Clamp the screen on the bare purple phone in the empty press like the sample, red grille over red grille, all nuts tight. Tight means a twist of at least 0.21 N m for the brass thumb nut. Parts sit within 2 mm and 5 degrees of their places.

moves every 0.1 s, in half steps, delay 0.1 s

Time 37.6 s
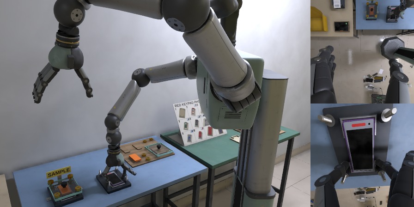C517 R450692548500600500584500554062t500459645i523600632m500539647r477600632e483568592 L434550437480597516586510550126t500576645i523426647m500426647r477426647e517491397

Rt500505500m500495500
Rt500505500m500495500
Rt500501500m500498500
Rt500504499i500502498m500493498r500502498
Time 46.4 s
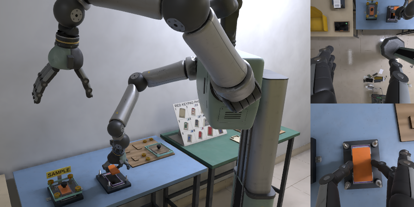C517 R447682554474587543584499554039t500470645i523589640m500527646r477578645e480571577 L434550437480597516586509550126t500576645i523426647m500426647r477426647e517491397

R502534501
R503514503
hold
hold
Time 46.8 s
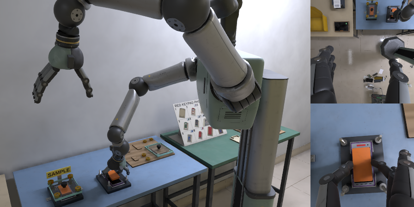C517 R446688553474587543584499554039t500470645i523589640m500527646r477578645e481576574 L434550437480597516586510550126t500576645i523426647m500426647r477426647e517491397

R502498501
R502502501
R503508503498502499500
R503512503
R502512501
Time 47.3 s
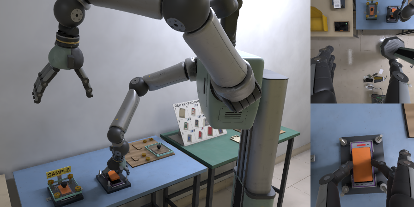C517 R447689553474587542585499553039t500470645i523589640m500527646r477578645e481576574 L434550437480597516586510550126t500576645i523426647m500426647r477426647e517491397

R502508501
hold
hold
hold
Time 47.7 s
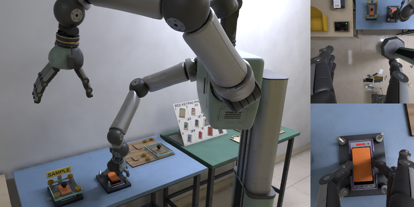C517 R446691554475587542585499553039t500470645i523589640m500527646r477578645e481578574 L434550437480597516586510550126t500576645i523426647m500426647r477426647e517491397

Rt500505499m500493498
Rt500499500m500499500
Rm500501500
Rt500499500
Rt500499500m500501500
Rt500499500m500501500
Rt500495500i500501499m500505500r500502499
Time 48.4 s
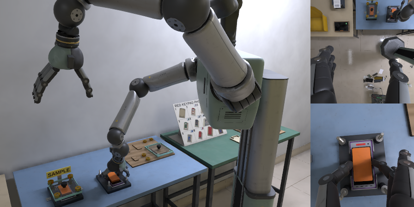C517 R446691554475587542585499553043t500468645i523589640m500529647r477578645e481578574 L434550437480597516586510550126t500576645i523426647m500426647r477426647e517491397

Rt500494500i500507495m500506500r500512494
Rt500496500i500510492m500505500r500517491
Rr500516490
Rr500512491
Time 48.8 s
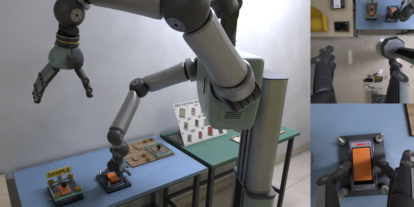C517 R446691554475587542585499553052t500464645i523595635m500534647r477591638e481577574 L434550437480597516586510550126t500576645i523426647m500426647r477426647e517491397

Ri500505496r500505496
Ri500505496
Ri500504497
Ri500504496r500504497
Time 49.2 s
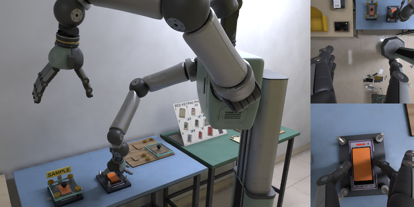C517 R446691554475587542585499553053t500464645i523598633m500535647r477598634e481577574 L434550437480597516586510550126t500576645i523426647m500426647r477426647e517491397

Ri500504496r500504496
hold
Rt500503500m500497500
Rt500507500m500493500
Rt500510500m500490500r500504496
Rt500503500i500504497m500496499
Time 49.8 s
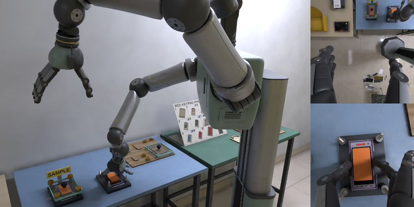C517 R446691554475587542585499553049t500466645i523598633m500533647r477598633e481577574 L434550437480597516586510550126t500576645i523426647m500426647r477426647e517491397

Rt500505499i500501499m500493498r500501499
Ri500498501r500499501
Rt500505499i500495504m500493499r500498502
Ri500494505r500498501
